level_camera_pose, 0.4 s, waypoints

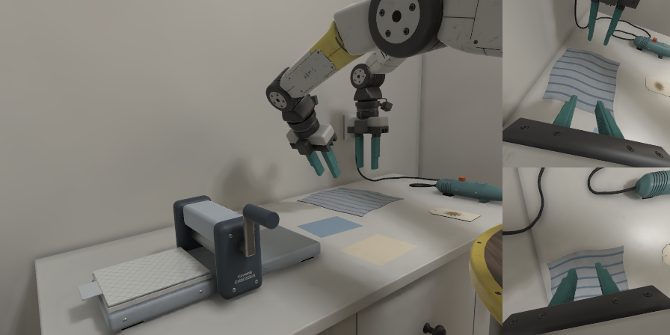R 345 192 1034, 0 100 0, 64 0 -77, 38. L 192 176 888, 42 80 42, 69 2 -72, 38. Camera 285, -1 17 98, 100 5 0
R586548509500600500564500423038 L548544472542580542569502428038

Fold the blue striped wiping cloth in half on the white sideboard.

R588552510500600500569500428038 L551551480542577548575500434038
